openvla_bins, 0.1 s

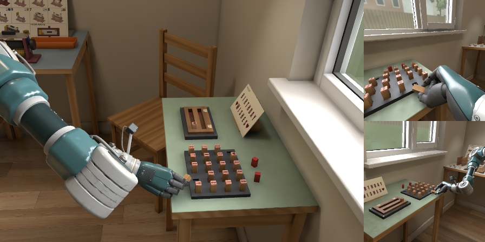R -2 174 981, 63 37 69, 69 14 -71, 6, tips 15 32 124, 15 61 126, 6 43 74, -10 40 66, -21 39 60. Base. Camera 687, 3 -85 -53

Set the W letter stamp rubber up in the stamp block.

128 128 128 128 128 128 11 128 128 128 128 127 127 128 128 128 128 128 128 128 128 128 128 128 128
